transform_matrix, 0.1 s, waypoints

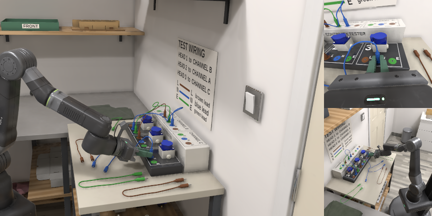R 442 -486 53, 84 -39 -37, -42 -91 0, 11. Base. Camera -481 -1269 636, 75 59 -31, 63 -78 4
matrix: 0.335 -0.420 0.843 0.442 -0.155 -0.908 -0.390 -0.486 0.929 0.000 -0.369 0.053; gripper: 0.011
base: 0.000 0.000 0.000

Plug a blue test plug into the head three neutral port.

matrix: 0.356 -0.417 0.836 0.444 -0.160 -0.909 -0.385 -0.486 0.921 0.004 -0.390 0.051; gripper: 0.024
base: 0.001 -0.001 0.000
